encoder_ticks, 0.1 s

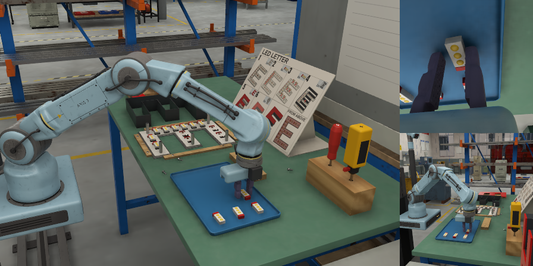R joints 31 52 -3 67 -17 72 33, 602 -353 20, 1 0 -100, 100 3 1, 25. Torso joints 441. Base. Camera 124 -1144 622, 35 83 -42, 92 -39 1
2405,2639,2008,2806,1858,2867,2424,25,441,0,0,2048

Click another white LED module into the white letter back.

2405,2639,2008,2806,1858,2866,2424,0,441,0,0,2048
